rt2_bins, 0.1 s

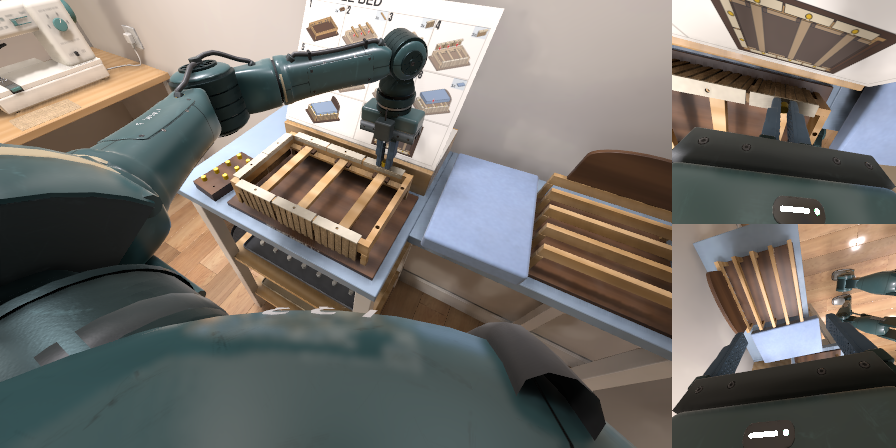R 548 -258 350, 0 0 -100, -100 0 0, 110. L 553 193 93, -1 -1 -100, 1 -100 1, 11. Base. Head 31 52. Camera 94 39 465, 53 32 -78, 52 -85 0

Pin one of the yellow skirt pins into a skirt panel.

0 128 128 128 128 128 128 0 128 128 128 128 128 128 203 128 128 128 128 128
